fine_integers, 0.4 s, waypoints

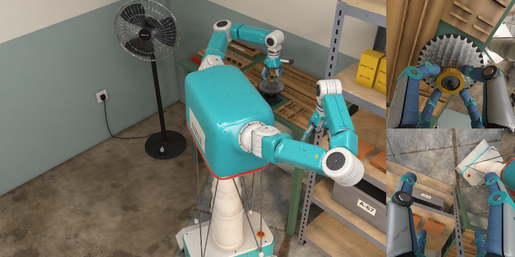R 254 -298 260, 0 0 -100, 0 100 0, 126, tips 0 -73 123, 72 0 123, 0 72 123, -72 0 123. L 375 307 133, 0 0 -100, 4 -100 0, 47, tips 0 30 123, 30 0 123, 0 -31 123, -30 0 123. Base. Camera -471 -1231 1263, 20 74 -64, 95 -31 -7
25410,-29849,26013,-7,-31387,-27,12610,0,-7258,12321,7243,0,12326,0,7238,12328,-7242,0,12326,37454,30693,13275,-31369,-590,-3,4732,0,3017,12288,3047,0,12285,0,-3055,12317,-3026,0,12297,0,0,0

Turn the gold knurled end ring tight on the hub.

25401,-29851,26029,-7,-31402,-26,12610,0,-7253,12323,7235,0,12329,0,7235,12329,-7235,0,12329,37490,30678,13293,-27603,-14943,-52,4702,0,2966,12285,3058,0,12279,0,-3066,12312,-2989,0,12288,-18,1,0
